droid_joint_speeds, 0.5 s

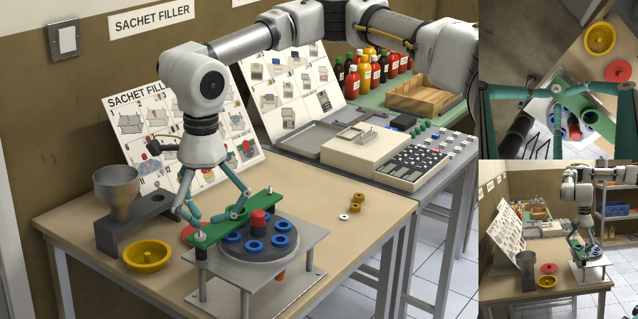R joints 97 53 -103 101 -87 80 -24, 496 -205 157, 1 3 -100, -32 -95 -3, 25, tips 0 -19 166, 17 8 167, -17 8 167. Torso joints 433. Base. Camera 261 724 776, 16 -88 -44, -98 -17 -1

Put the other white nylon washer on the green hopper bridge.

[0.03, 0.57, 0.01, 0.34, -0.08, 0.09, -0.22, 0.80, 0.000, -0.003, 0.001, 0.002, 0.001, -0.001, -0.002, 0.002, 0.001, 0.000, 0.000, 0.000, 0.000]
